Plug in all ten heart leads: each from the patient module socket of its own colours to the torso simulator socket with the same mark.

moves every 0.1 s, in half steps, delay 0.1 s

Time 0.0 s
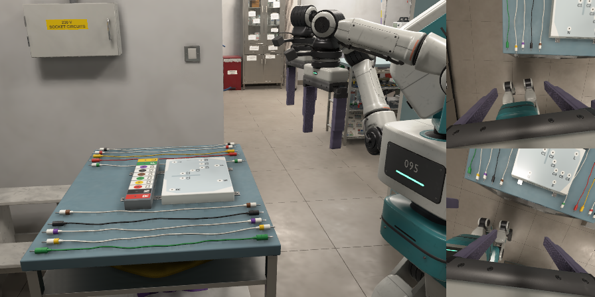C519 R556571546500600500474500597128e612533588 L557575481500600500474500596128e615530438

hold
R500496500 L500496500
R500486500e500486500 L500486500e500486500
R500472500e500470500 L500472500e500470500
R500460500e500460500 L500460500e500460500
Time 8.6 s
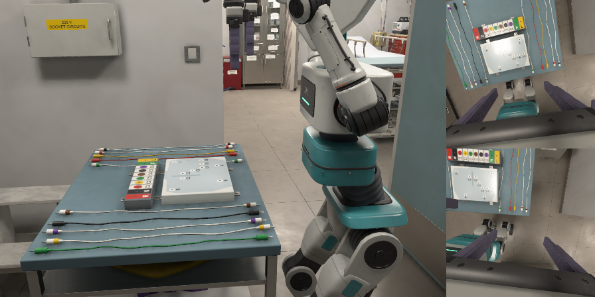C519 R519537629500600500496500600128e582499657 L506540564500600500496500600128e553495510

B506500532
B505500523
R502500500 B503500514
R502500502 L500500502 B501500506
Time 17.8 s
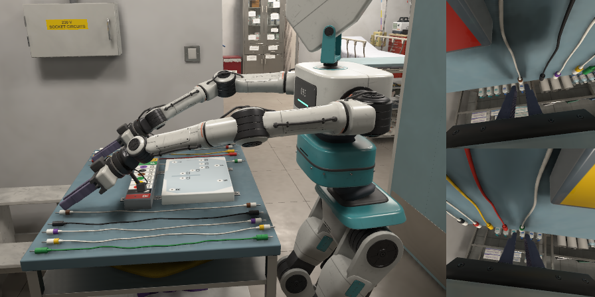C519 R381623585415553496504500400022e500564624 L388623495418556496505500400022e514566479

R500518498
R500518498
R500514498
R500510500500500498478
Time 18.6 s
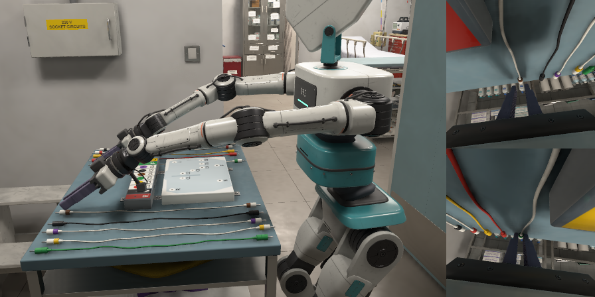C519 R381628585416553497504500400013e500567623 L388623495418556496505500400022e514566479

R502480500500500502500
R502456500501496504500
R505438497509480509500
R511434494517460519500
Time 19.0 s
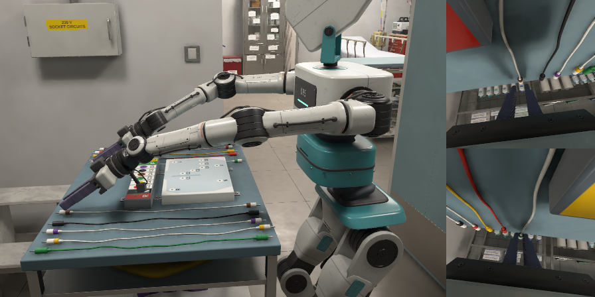C519 R382621585414551494507502400013e500562628 L388623495418556496505500400022e514566479

R520442489524448526500
R525452482530444529500
R528460476534444528500
R530464474536444528500
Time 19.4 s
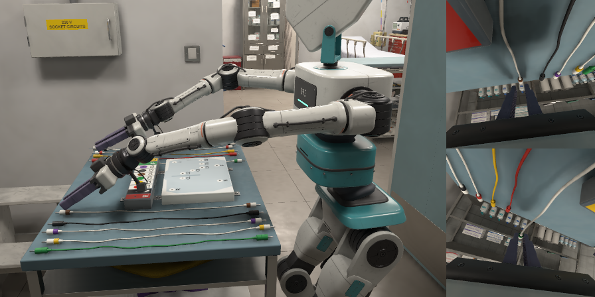C519 R386609582413538470542527413013e505558642 L388623495417556496505500400022e514566479

R533466473538446526500
R535470473541448525500
R535476471545450523500
R535478469547452522500
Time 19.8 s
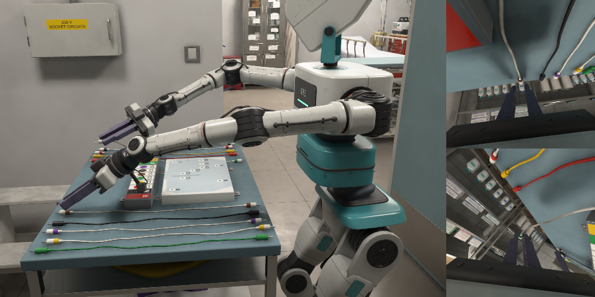C519 R394602576423535447562559449013e508553647 L388623495418556496505500400022e514566479

R533480469550454520500
R533482469551456520500
R534486467554456519500
R534488467554458517500
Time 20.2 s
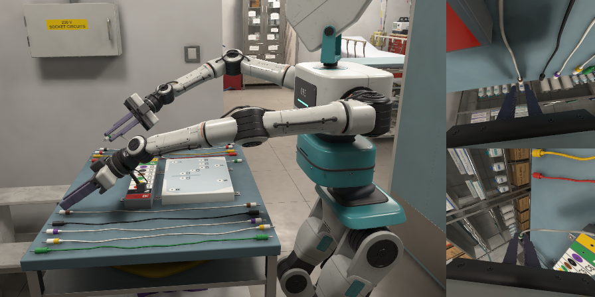C519 R402598569437546437560580499013e508542641 L388623495418556496505500400022e514566479

R534492467556460517500e498452459
R534496465558460517500e498462459
R534500465558462515500e501464456
R534502465558464515500e500468451
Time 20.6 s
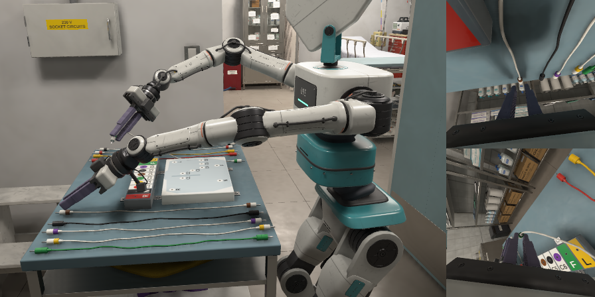C519 R409596561449565444541576551013e508533632 L388623495417556496505500400022e514566480

R534506465558464515500e500472449
R534510465560464517500e498478447
R536512465560466517500e498482445
R536516465560468517500e499488441
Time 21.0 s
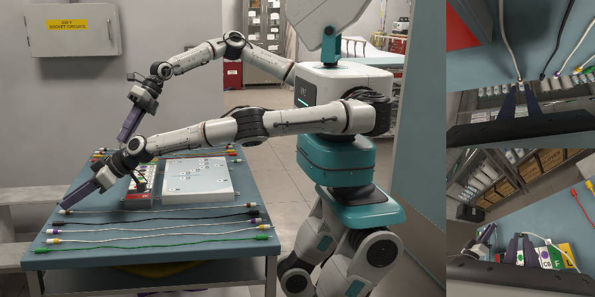C519 R417598553453580464513547587013e507527620 L388623495418556496505500400022e514566480

R536520463560468517500e497496441
R541526460556468517500e495504441
R543542458539476512500e496508451
R547558459519486505500e491520468
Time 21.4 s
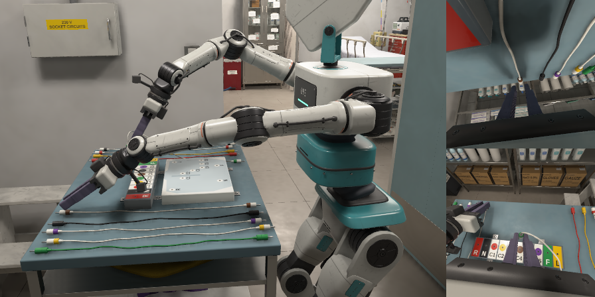C519 R426603545447584488487505599013e507528608 L388623495418556496505500400022e514566480

R537556467e489524482
R523546479e492518487
R511526492e495510493
hold
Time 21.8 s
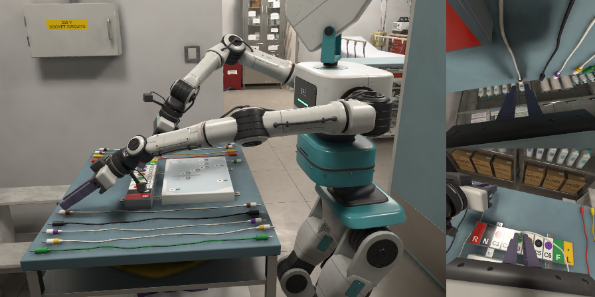C519 R433614539447584491483500599013e505531605 L388623495418556496505500400022e514566480

hold
R498500500502500498500 L500508498500500502500
R496502497504500499500 L498516498
R498506498504500501500 L499520496
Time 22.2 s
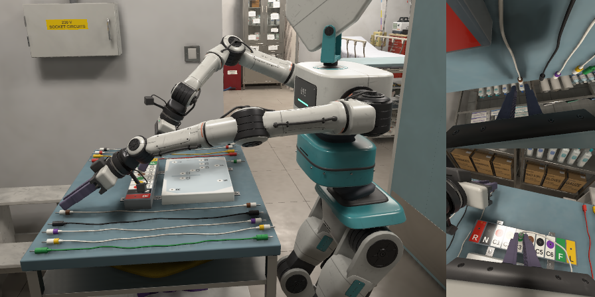C519 R433615539448585492483499599013e505532604 L388624495417556496505500400022e514567480

R498508500 L500516500
R500510500 L500510500
R500512500 L500508500498500500478
R502518500 L500506500
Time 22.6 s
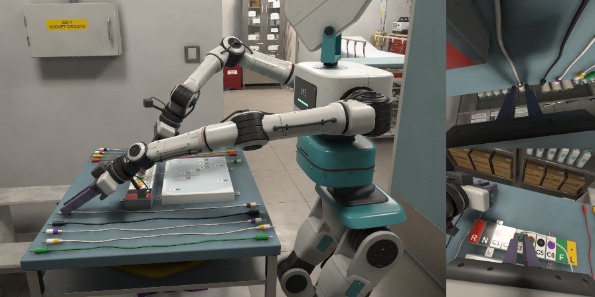C519 R432616538447584493483498599013e505533603 L388627494417556496505500400022e514569481

R504528501
R504534501
R504532501e491522503
R504532501
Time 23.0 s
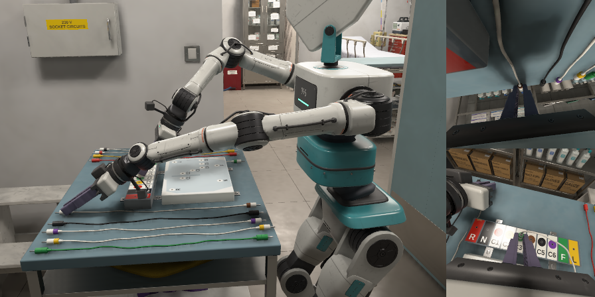C519 R433618538445583493483498599013e504534603 L388628494417556495505499400013e514569481

R504524501
R502508500e495514507
R500498500
R500494500
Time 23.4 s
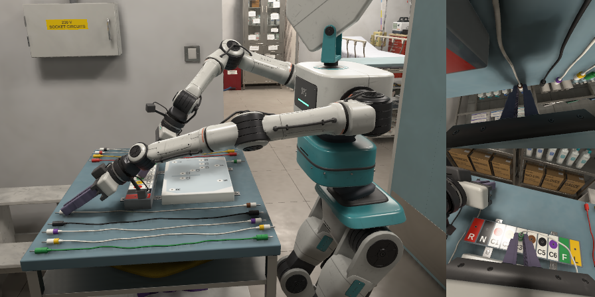C519 R433620538446584493483498599013e503536604 L388628494417556495505500400013e514569481

hold
hold
R500498500500500500510
R500500500
hold
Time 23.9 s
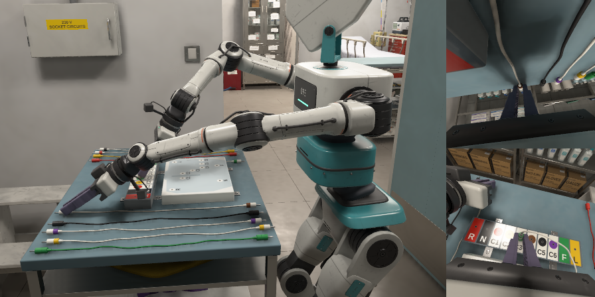C519 R432620538447585493483498599013e503536605 L388628494417555495505500400013e514569481

hold
hold
R502498500 L502498500
R508476499 L502476500
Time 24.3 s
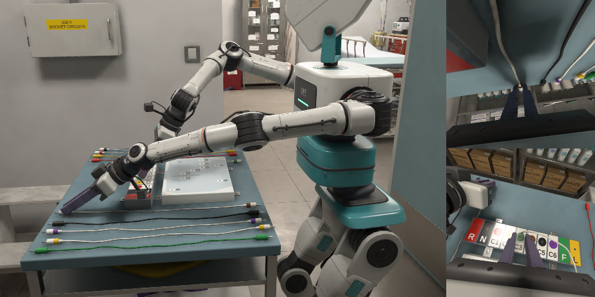C519 R433619538447585493483498599023e503536605 L388628494417556495506499400013e514569481

R516450502 L502450502494506501500
R529424509500496502500 L505432507474522500500
R540410518500494500500 L510432512450538496500
R557414539507494495500 L515440521438548492500
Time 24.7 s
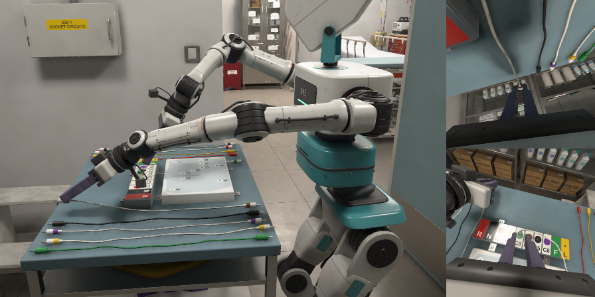C519 R439604540447584491481498598023e507527611 L389615496417556497490479403013e515559476

R571430562514494488500 L520450527433552491500
R581460579518496476500 L523458534433554491500
R584486594523498469500e525474548 L523464536433554491500
R586502600524500463500e520484542 L524470538433554491500
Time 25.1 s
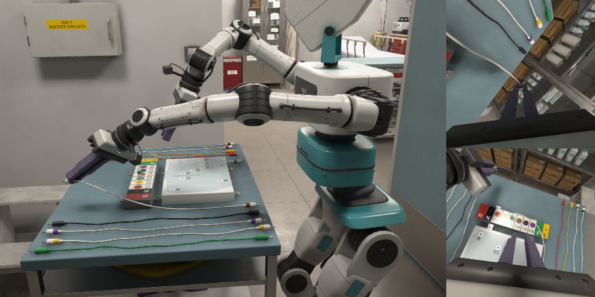C519 R456594557460591501476489596023e514518624 L394605503420560500453438437013e516549475

R586506600525504459500e512496538 L528474541434554492500
R586508600523504455500e507504535 L528478543435556490500
R586508600520506450500e505510535 L527482547435558490500
R586510600517508446500e502518537 L529488549437558490500
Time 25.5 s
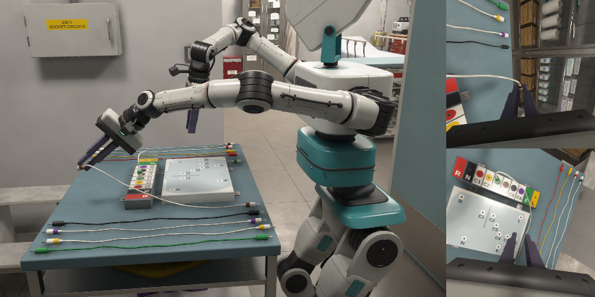C519 R474595579491598517474482595023e516518633 L400600512425566501434425499013e517543478

R586512600513510441500e498526538 L529490549437558490500
R586516600510516437500 L529498549437560490500
R582524596505520430500 L529504549439562488500
R573546576498524425500 L527510549441562487500
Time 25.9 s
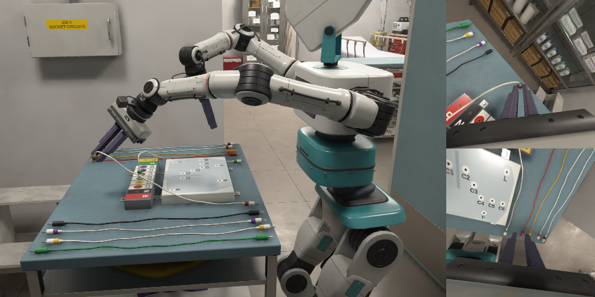C519 R493598600538590521477488596023e515526643 L407599523431573501443445561013e516540483

R560568554493528428500e469584517 L527514549441562487500
R548584532495524443500e471580506 L529520549443564487500
R538586516498516461500e474572498 L531522549445564487500
R527572506501508482500 L536530552455556489500
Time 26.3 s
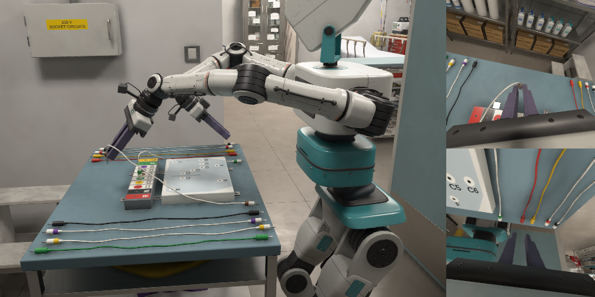C519 R504615609575566507491499600023e509544646 L413603534439580500479484596013e516542492

R516552502501502496500 L546542558467546489500
R508526501500500500500 L559550552483526493500
L569552539494508497500
L563534522
